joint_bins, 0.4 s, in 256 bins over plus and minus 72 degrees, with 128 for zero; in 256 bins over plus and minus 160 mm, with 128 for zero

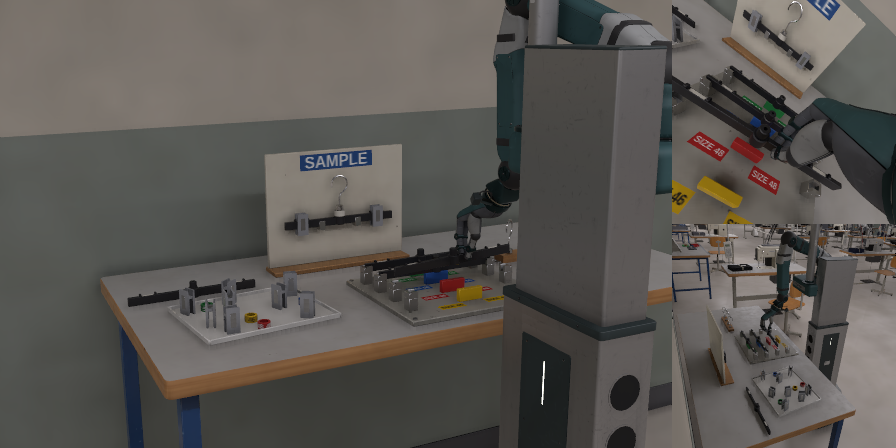R joints -100 59 124 -42 13, -41 443 98, -14 3 -99, 0 100 3, 3, tips 14 37 125, 21 55 125, 4 55 126. Torso joints 817. Base. Camera -1023 -1085 593, 39 89 -23, 92 -40 -1

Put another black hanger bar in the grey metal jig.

128 136 124 124 128 0 128 128 128 128 128 128 128 128 128 128 128 128 128
